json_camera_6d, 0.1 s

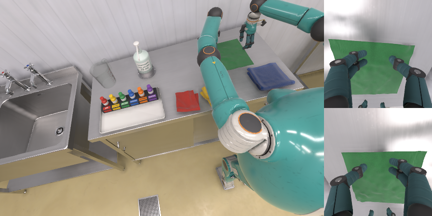R 504 -401 964, 16 44 88, 18 87 -46, 50, tips 0 -34 146, 12 33 147, -12 33 147. L 301 -354 980, 17 44 88, -19 -86 47, 50, tips 0 34 146, 12 -33 147, -12 -33 147. Base. Camera 1665, -18 -50 -85
{"right": {"position": [0.504, -0.401, 0.964], "rotation": [0.971, -0.229, -0.062, 0.176, 0.869, -0.462], "gripper": 0.050, "thumb": [0.000, -0.034, 0.146], "index": [0.012, 0.033, 0.147], "middle": [-0.012, 0.033, 0.147]}, "left": {"position": [0.301, -0.354, 0.980], "rotation": [-0.967, 0.246, 0.061, -0.190, -0.864, 0.466], "gripper": 0.050, "thumb": [0.000, 0.034, 0.146], "index": [0.012, -0.033, 0.147], "middle": [-0.012, -0.033, 0.147]}, "base": [0.000, 0.000, 0.000]}

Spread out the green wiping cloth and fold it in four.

{"right": {"position": [0.506, -0.386, 0.974], "rotation": [0.973, -0.217, -0.076, 0.149, 0.846, -0.512], "gripper": 0.050, "thumb": [0.000, -0.033, 0.146], "index": [0.012, 0.033, 0.147], "middle": [-0.012, 0.032, 0.147]}, "left": {"position": [0.302, -0.341, 0.991], "rotation": [-0.971, 0.227, 0.078, -0.155, -0.843, 0.515], "gripper": 0.050, "thumb": [0.000, 0.034, 0.146], "index": [0.012, -0.034, 0.147], "middle": [-0.012, -0.033, 0.147]}, "base": [0.000, 0.000, 0.000]}
